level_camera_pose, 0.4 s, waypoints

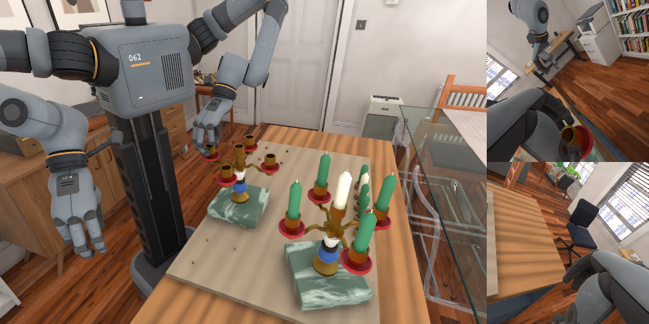R -287 387 356, 0 100 1, 34 1 -94, 49, tips 16 14 123, 27 80 125, 6 80 124, -13 40 67. L -100 351 650, 1 100 -1, 53 1 85, 32, tips 17 -23 123, 26 -71 124, 6 -71 124, -13 -40 67. Base. Camera 567, -1 53 85, 100 1 0
R428597339500600501534501406049t500500500i500500500m500500500r500500500 L475588412501600499553501585032t500500500i500500500m500500500r500500500 B500500500

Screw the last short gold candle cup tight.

L475588413501600499581500559024t500496500i500504500m500504500
